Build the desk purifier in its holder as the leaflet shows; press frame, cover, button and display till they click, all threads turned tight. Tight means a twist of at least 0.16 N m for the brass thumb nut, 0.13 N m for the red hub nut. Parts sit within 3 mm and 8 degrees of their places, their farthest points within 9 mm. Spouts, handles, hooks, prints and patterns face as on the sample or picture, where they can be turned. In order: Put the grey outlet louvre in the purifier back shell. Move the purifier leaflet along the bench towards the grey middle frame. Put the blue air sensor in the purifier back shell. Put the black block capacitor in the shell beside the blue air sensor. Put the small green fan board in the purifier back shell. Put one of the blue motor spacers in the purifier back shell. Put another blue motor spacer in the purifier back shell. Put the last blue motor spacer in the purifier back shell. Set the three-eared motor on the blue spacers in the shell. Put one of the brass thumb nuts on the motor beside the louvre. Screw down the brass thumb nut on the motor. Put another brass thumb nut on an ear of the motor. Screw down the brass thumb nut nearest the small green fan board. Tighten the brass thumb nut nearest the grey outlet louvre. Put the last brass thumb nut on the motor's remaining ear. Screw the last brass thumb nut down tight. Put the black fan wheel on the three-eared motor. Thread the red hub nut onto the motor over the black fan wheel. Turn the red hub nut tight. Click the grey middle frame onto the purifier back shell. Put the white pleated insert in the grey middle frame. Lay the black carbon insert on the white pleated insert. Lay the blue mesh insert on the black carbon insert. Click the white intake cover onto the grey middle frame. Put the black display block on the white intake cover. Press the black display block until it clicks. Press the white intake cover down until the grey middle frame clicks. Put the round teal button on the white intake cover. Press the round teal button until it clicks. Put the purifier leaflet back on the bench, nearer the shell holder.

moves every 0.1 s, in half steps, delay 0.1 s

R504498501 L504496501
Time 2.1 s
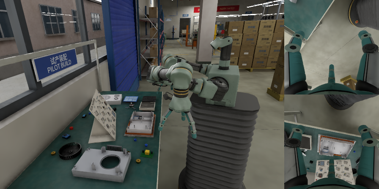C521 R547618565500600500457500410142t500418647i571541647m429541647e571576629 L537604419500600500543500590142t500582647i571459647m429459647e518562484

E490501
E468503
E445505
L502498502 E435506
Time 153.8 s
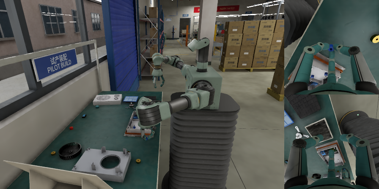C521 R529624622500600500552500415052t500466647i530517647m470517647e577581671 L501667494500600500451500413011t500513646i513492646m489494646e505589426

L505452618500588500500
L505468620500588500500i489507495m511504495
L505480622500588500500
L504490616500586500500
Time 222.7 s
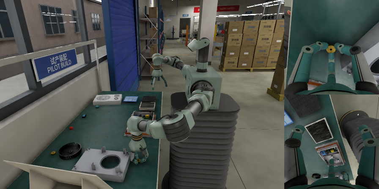C521 R529625622499600500553500415142t500418647i571541646m429541646e577583671 L489677450500600500440501420019t500517646i516491646m485491647e531593399

L501460512
L502440536500502500500
L504432566500504500500e461468529
L506426600500506500500e438464550
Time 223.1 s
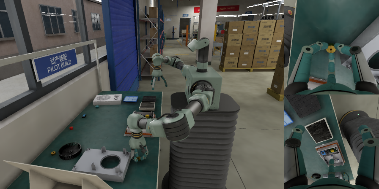C521 R529625622499600500553500415142t500418647i571541646m429541646e577583671 L489672452500600501440501420019t500517646i516491646m485491647e530591399

L507424620498506500500e423460564
L508422632500508500500e417458579
L509420636500508500500e415462591
L509420638500508500500e418458599
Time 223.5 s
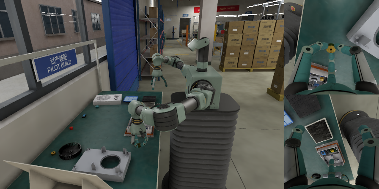C521 R529625622500600500553500415142t500418647i571541646m429541646e577583672 L489661470500600500437500422019t500517646i516491646m485491647e519585408

L509422638500508500500e421460609
L510432642e424462618
L510448646500506500500
L511476650502508500500
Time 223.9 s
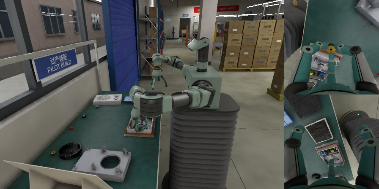C521 R529625622499600500553500415142t500418647i571541646m429541646e577583672 L490648493500600500433500425019t500517646i516491646m485491647e506578425

L511504652502508500500
L509526650502508500500
L509536650500508500500
L509540650500508500500
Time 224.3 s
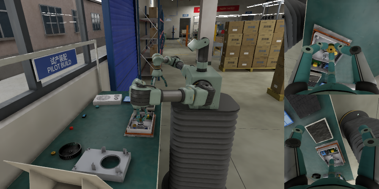C521 R529625623499600500553500415142t500418647i571541646m429541646e577583672 L492646514500600500431500428019t500517646i516491646m485491647e496577448

L510540648502508500500
L509540640502508502500
L510540626502506502500
L507540590
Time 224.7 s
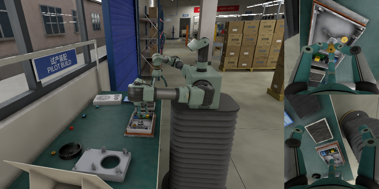C521 R529625623499600500553500415142t500418647i571541646m429541646e577583671 L493654542501600499427500431019t500517646i516491646m485491647e491583473

L504538552
L502536520
L502530504
L502520498
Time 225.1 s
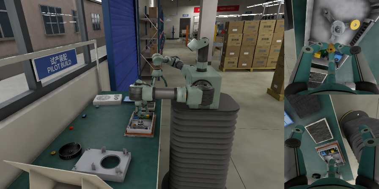C521 R529625623499600500553500415142t500418647i571541646m429541646e577583671 L493660554500600499426500432019t500517646i516491646m485491647e491588485

hold
hold
hold
hold
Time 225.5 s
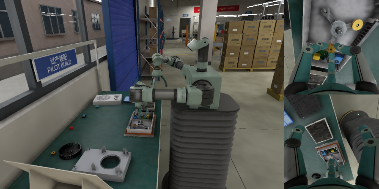C521 R529625622499600500553500415142t500418647i571541646m429541646e577583671 L493663554500600500426500433019t500517646i516491646m485491647e491590485

hold
L502498498500502500500
hold
hold
hold
